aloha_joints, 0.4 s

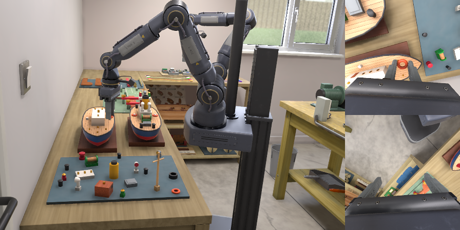R joints -9 -23 -28 108 -30 86 8, 228 -420 325, 0 1 -100, 43 90 1, 110. L joints 3 26 -8 100 -21 53 2, 459 302 157, 1 0 -100, 1 100 0, 28. Torso joints 552. Base. Camera 4 1571 563, 15 -95 -28, -98 -17 6
[0.046, 0.447, -0.136, 1.739, -0.364, 0.924, 0.037, 0.25, -0.159, -0.404, -0.493, 1.886, -0.515, 1.508, 0.137, 1.00, 0.552, 0.000, 0.000, 0.000]

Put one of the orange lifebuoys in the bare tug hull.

[-0.184, 0.559, -0.154, 1.680, -0.338, 0.953, 0.487, 0.00, -0.159, -0.404, -0.494, 1.885, -0.515, 1.508, 0.137, 1.00, 0.552, 0.000, 0.000, 0.000]
